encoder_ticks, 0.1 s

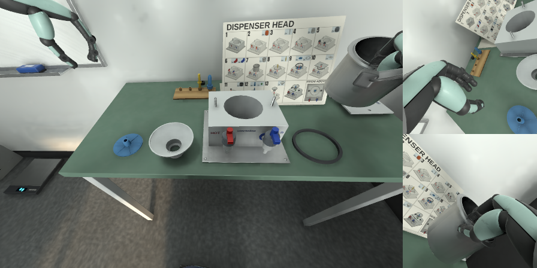R joints 88 81 -38 129 77 -117 116, 592 -274 239, 55 -17 -82, 77 -27 57, 0, tips 18 34 103, 17 44 106, 5 40 102. L joints 103 94 -41 100 138 -105 47, 529 311 286, 0 0 -100, -91 42 0, 26, tips 12 -20 104, 21 -58 106, 5 -59 106. Torso joints 101. Base. Camera 258 14 392, 65 14 -75, 15 -99 -5
3048,2975,1615,3513,2922,713,3363,0,18,34,103,17,44,106,5,40,102,3223,3121,1576,3189,3613,848,2587,26,12,-20,104,21,-58,106,5,-59,106,101,0,0,2048

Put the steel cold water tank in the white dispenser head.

3116,2900,1595,3501,2966,644,3386,0,18,57,91,16,30,99,4,32,97,3221,3123,1577,3190,3613,850,2586,26,12,-20,104,21,-58,106,5,-59,106,101,0,0,2048
